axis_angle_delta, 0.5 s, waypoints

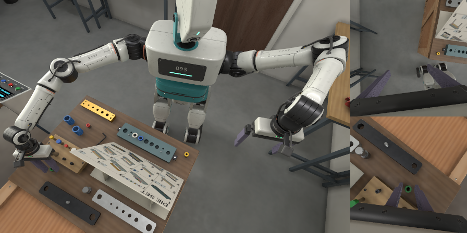R 612 -527 34, 27 7 -96, 24 -97 0, 41. L 407 330 298, 0 0 -100, 0 -100 0, 128. Base. Camera 678 58 910, -47 -6 -88, -19 98 4

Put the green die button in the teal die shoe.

right position: -0.1 0.1 0.6; gripper: 0.1
base: 0.0 0.0 0.0
